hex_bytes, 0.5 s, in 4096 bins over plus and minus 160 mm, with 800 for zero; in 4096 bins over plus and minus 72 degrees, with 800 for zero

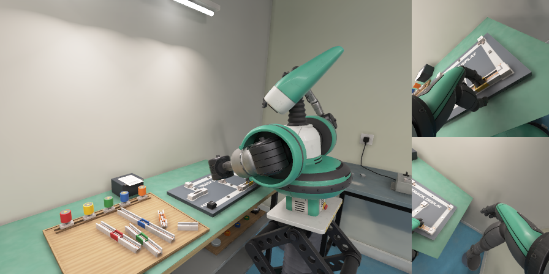R 395 84 1292, 0 100 0, -75 0 66, 96, tips 15 -12 123, 21 106 124, 4 106 125, -13 107 122, -28 104 102. L 280 489 1131, -4 100 4, 76 6 -65, 31, tips 15 -25 124, 24 -72 125, 6 -71 125, -10 -40 66, -22 -39 59. Base. Camera 1351, 1 21 98, 100 -3 0

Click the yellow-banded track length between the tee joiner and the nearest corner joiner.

7FC80580980080080000080080080080080080080080080080080080080080080080F7D07828288097F8AC77FE80C7FF7FE7F17FE7FF7F080C800800800800800800800800800
